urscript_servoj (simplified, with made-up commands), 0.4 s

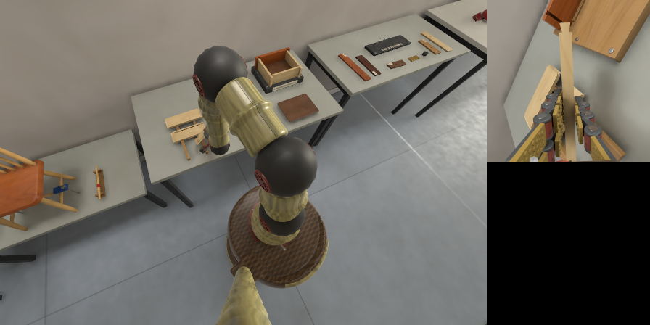R joints 6 13 54 106 12 -46 58, 611 -98 139, 76 -23 -61, -65 -33 -69, 13. Torso joints 316. Base. Camera 25 151 986, 33 -28 -90, -64 -77 0
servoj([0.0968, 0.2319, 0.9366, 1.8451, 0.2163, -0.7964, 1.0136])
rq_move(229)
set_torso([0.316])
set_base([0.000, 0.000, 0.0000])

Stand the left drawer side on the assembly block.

servoj([0.2755, 0.2152, 0.8009, 1.8357, 0.0867, -0.4553, 0.7229])
rq_move(255)
set_base([0.000, 0.000, -0.0001])
